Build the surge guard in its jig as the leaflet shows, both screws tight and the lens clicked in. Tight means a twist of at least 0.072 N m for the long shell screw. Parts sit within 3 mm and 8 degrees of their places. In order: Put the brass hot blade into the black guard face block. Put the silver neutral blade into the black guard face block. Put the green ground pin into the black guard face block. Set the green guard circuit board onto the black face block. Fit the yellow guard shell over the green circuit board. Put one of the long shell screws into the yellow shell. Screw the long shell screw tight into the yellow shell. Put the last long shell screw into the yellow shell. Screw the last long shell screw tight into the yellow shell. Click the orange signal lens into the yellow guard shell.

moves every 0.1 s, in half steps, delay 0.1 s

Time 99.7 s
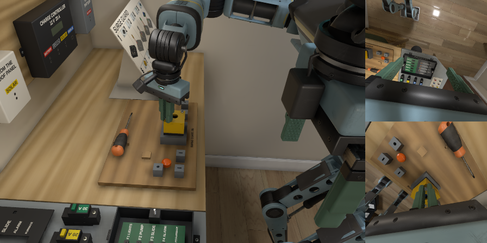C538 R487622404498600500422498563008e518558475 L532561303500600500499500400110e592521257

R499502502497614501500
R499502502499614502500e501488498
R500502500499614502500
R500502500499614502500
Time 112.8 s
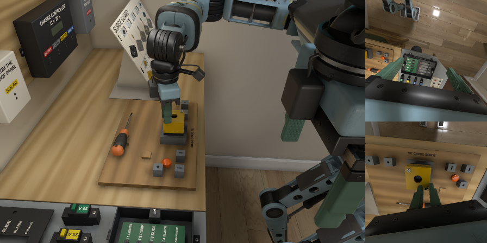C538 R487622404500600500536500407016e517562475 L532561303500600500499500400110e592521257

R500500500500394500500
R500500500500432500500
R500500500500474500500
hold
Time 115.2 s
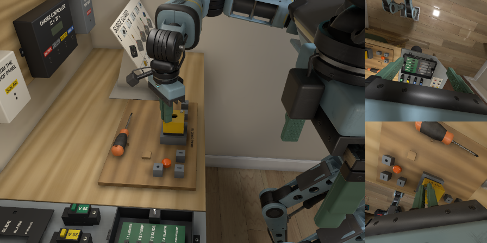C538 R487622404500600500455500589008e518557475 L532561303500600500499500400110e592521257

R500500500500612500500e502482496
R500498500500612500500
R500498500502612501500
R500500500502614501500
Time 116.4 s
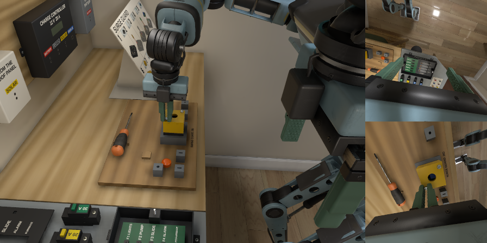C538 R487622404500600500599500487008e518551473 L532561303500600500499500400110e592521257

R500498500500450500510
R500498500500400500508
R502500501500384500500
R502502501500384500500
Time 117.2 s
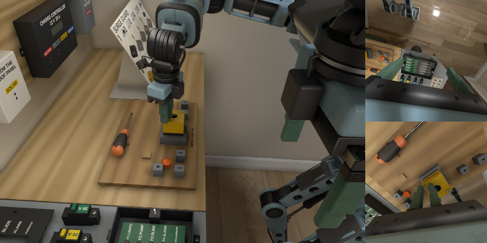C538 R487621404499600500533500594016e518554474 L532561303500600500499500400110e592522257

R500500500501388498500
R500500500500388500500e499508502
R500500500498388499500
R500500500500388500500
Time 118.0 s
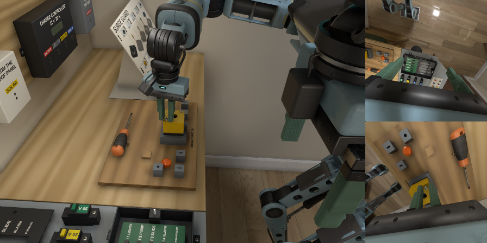C538 R487621404499600500402499520016e518558475 L532561303500600500499500400110e592521257

R500500500500390500500
R500500500500388500500e500500500
R500500500501388498500
R500500500501388498500
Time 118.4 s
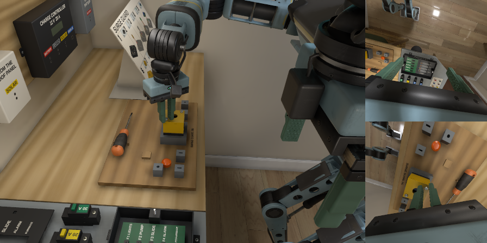C538 R487622405499600500421499439016e517560475 L532561303500600500499500400110e592521257

R500500500500388500500
R500500500500388500500
R500500500500388500500
R500500500500388500500e500500500
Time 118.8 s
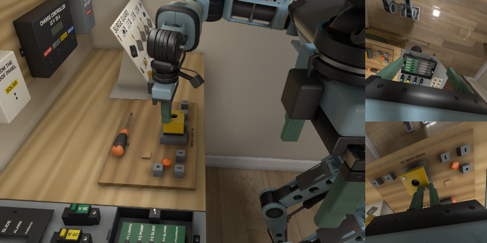C538 R487622404500600500494500400016e517561475 L532561303500600500499500400110e592521257

R500500500500388500500
R500500500500388500500
R500500500500394500500
R500500500500432500500
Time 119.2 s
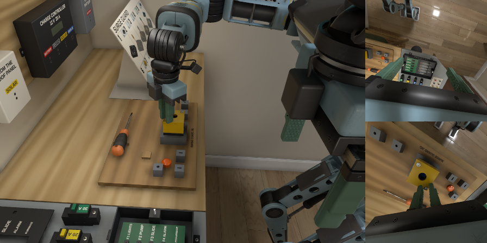C538 R487622404499600500571500430016e517562476 L532561303500600500499500400110e592521257

R500500500500474500500
hold
hold
R500500500500548500484
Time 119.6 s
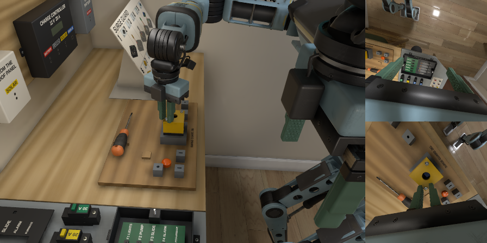C538 R487621404499600499584500446016e517563476 L532561303500600500499500400110e592521257

R500500500500596500500e499492497
R500500500500610500500
R500500500500612500500
R500500500500612500500
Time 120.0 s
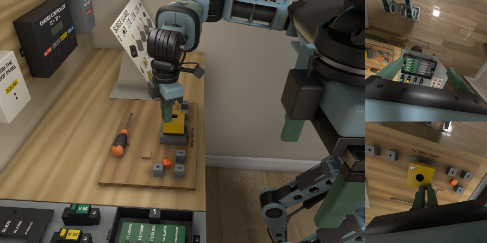C538 R487622404499600500532500405008e517562476 L532561303500600500499500400110e592522257

R500500500500612500500e501490498
R500500500500612500500
R500500500500612500500
R500500500500612500500
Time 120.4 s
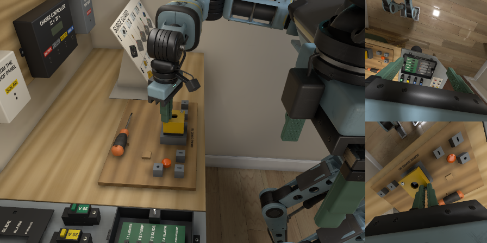C538 R487622404499600500449500414008e517561475 L532561303500600500499500400110e592521257

R500500500500612500500e501488498
R500500500500612500500
R500500500500612500500
R500500500500612500500
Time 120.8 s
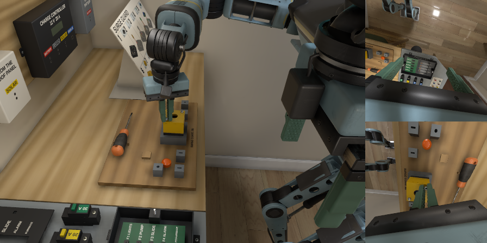C538 R487622404500600500402500482008e517559475 L532561303500600500499500400110e592521257

R500500500500612500500
R500500500500612500500e502488501
R500500500499612502500
R500500500500612500500
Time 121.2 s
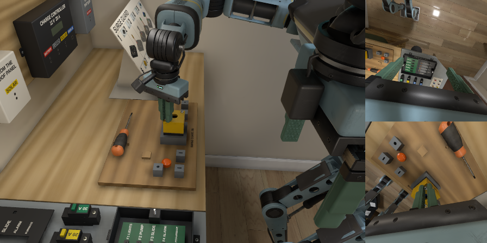C538 R487622404500600500422500562008e518558475 L532561303500600500499500400110e592521257

R500500500500612500500
R500500500500612500500
R500500500500612500500e500488496
R500500500500612500500
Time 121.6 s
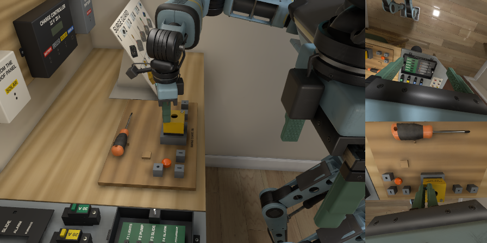C538 R487622404500600499496501600008e518557475 L532561303500600500499500400110e592521257

R500500500500610500500
R500500500500612500500
R500500500500614500500e499484493
R500500500500616500500
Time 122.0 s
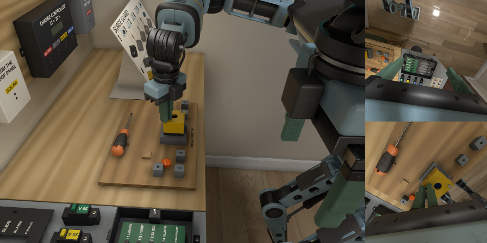C538 R487622404500600499573501569008e518554474 L532561303500600500499500400110e592522257

R500500500500618500500
R500500500500612500500
R500500500500572500500
R500500500500526500500
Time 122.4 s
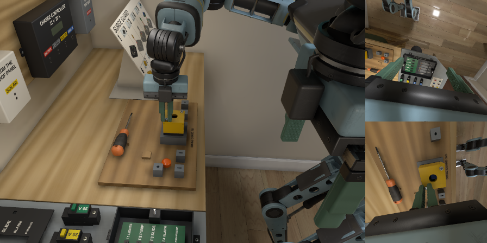C538 R487622404499600500600501493008e518551474 L532561303500600500499500400110e592521257

hold
hold
R500500500500450500510
R500500500500400500508
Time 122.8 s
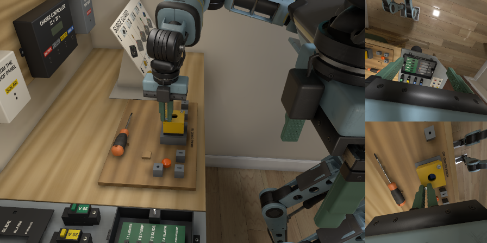C538 R487622404499600500600501493009e518551473 L532561303500600500499500400110e592521257

R500500500500384500500e498506504
R500500500500384500500
R500500500500386500500
R500500500500386500500
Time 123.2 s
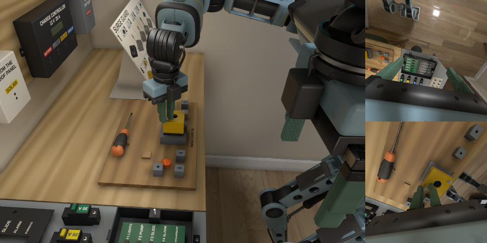C538 R487622404500600499570501572016e518553474 L532561303500600500499500400110e592521257

R500500500502388501500
R500500500502388501500
R501500498500388500500e499508502
R500500500500388500500
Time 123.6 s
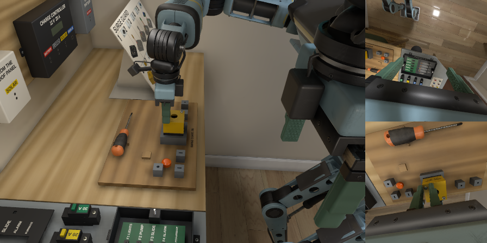C538 R487622404499600500491500600016e518556474 L532561303500600500499500400110e592521257

R500500500500388500500
R500500500500388500500e500502500
R500500500500388500500
R500500500500388500500
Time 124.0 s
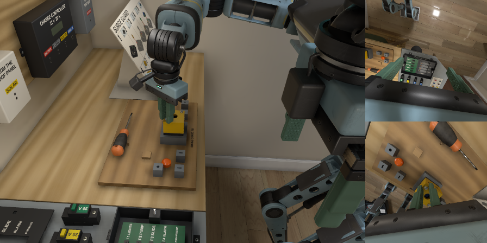C538 R487621404499600500419499559016e518558475 L532561303500600500499500400110e592522257

R500502500501388498500
R500500500501388498500
R500500500500388500500
R500500500500388500500e501500503
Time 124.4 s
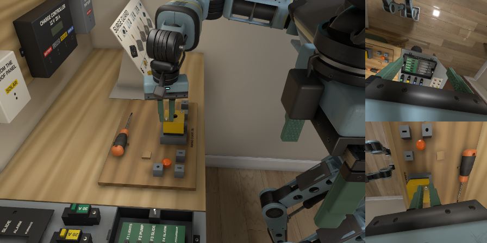C538 R487622404500600500403500477016e517560475 L532561303500600500499500400110e592521257

R500500500500388500500
R500500500500388500500
R500500500500388500500
R500500500500388500500
